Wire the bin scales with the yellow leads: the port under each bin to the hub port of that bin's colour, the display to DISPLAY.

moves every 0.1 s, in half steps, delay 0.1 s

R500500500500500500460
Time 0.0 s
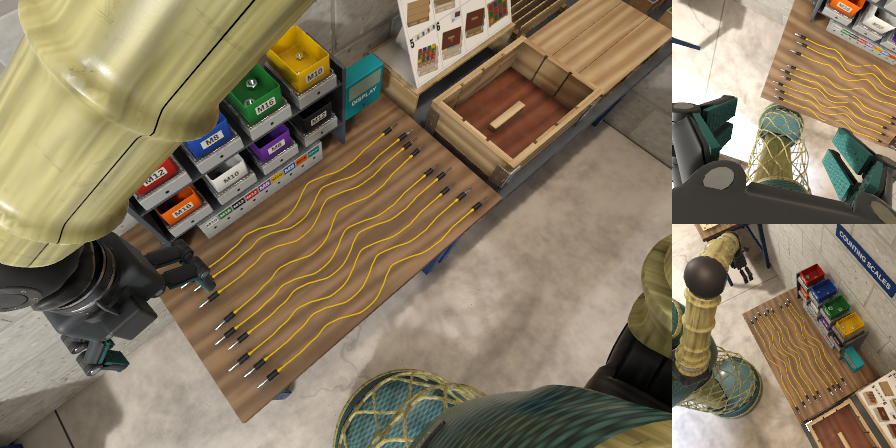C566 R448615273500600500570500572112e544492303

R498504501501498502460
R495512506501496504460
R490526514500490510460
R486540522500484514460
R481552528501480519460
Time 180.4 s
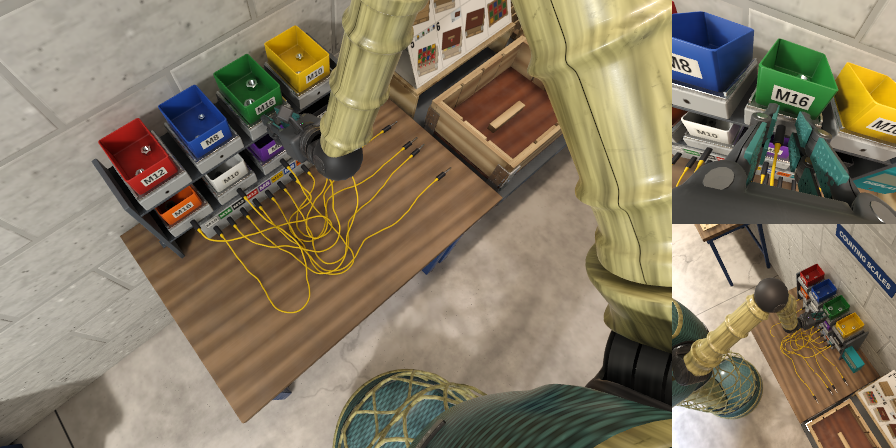C566 R468670385443546568577500564025e529528342

R531468488501510502500
R540470491501516502500
R552478497500524500500
R563486502500532500500
R568490506502536499500
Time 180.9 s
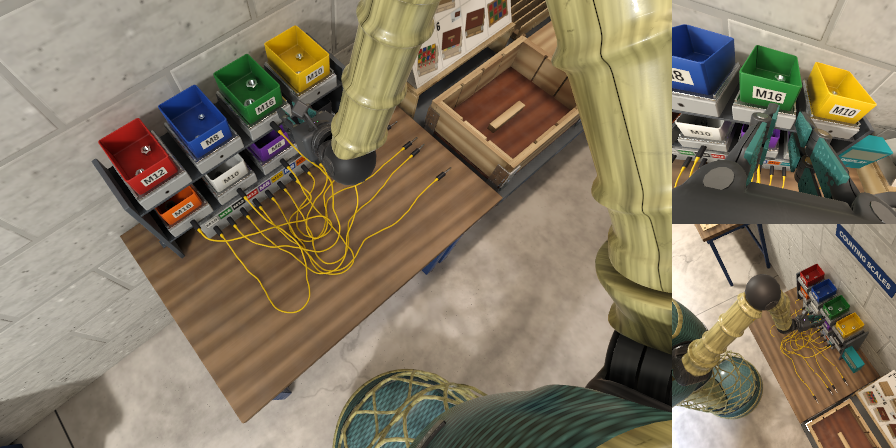C566 R480663383453545576585500552025e532520337

R570492509502536499500
R570494509500538500500
R572496508500538500500
R572496508502538499500
R571496506502538499500
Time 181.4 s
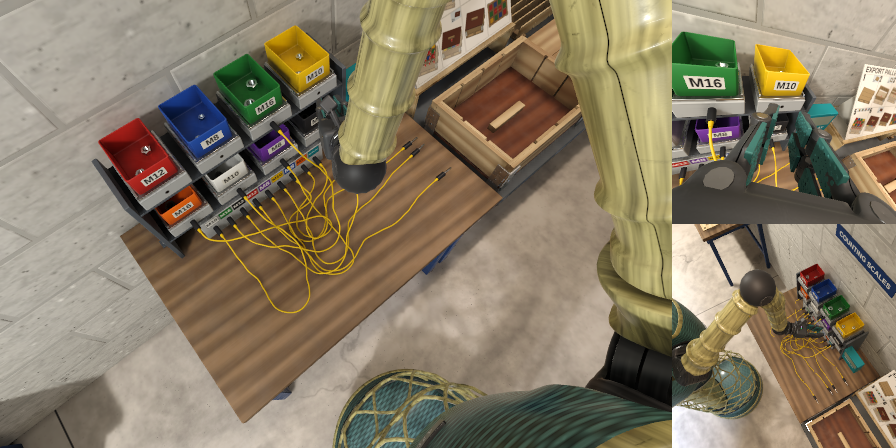C566 R499661385481545587598500521025e530517333

R571496506502538499500e501500502
R571498506500538500500e506502505
R572502508500538500500
R572500508500540500500
R571500506500538500500
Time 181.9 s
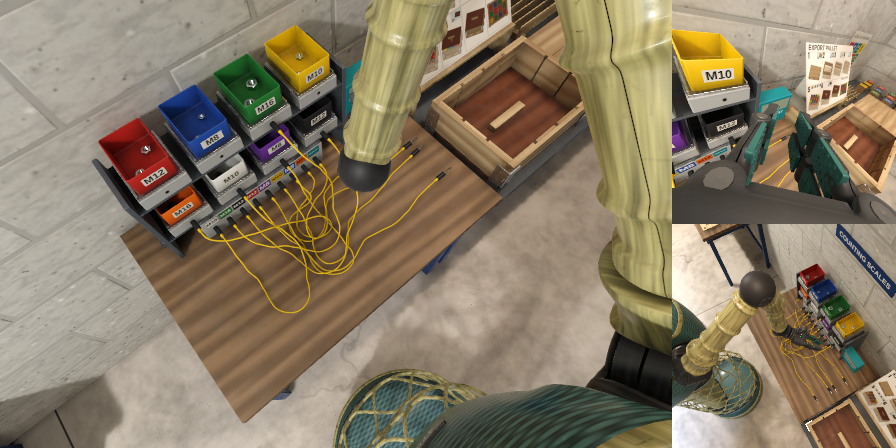C566 R519661387513545589599500486025e531517333

R572500505502538499500
R572500505502538499500
R571500506500538500500
R569502507500538500500
R571508506499536498500
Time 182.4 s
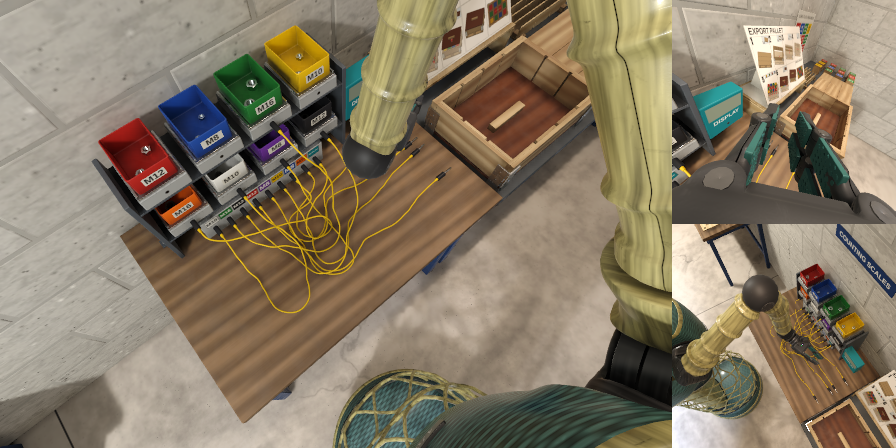C566 R538661388542545579588501452025e535517336

R570524504499532498500
R565540505500528500500
R562558505500526500500
R561574506500522500500e503568559
R557582504500518500500e500576559
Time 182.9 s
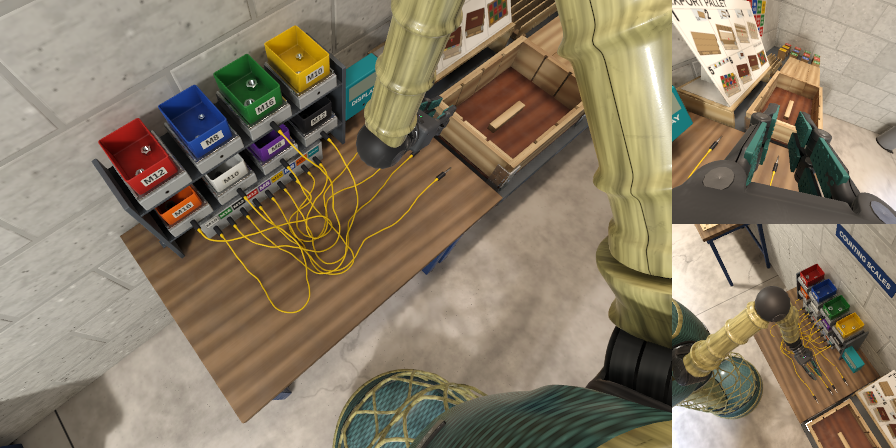C566 R557672390562545564572500430025e538525346

R554586503500514500500e498580556
R540582501500510500500
R527582500500508500500
R514582500500506500500
R506580498
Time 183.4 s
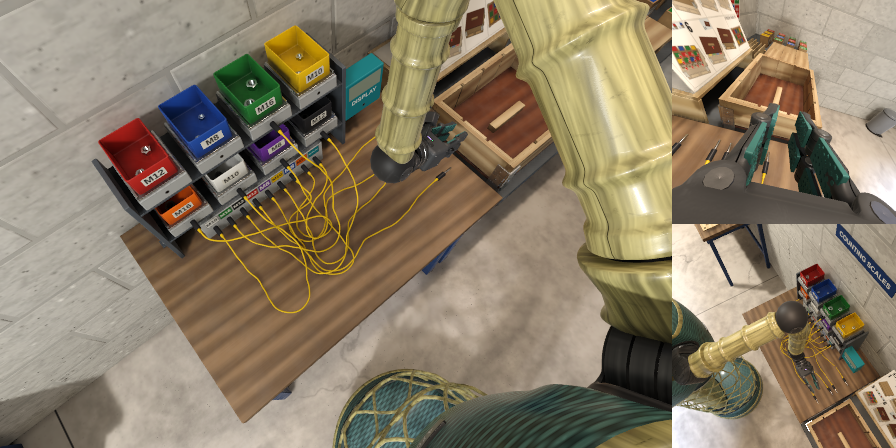C566 R568695391570544556563500422025e537547360

R502578499
R500580497
R499578498
R499576498
R499570498
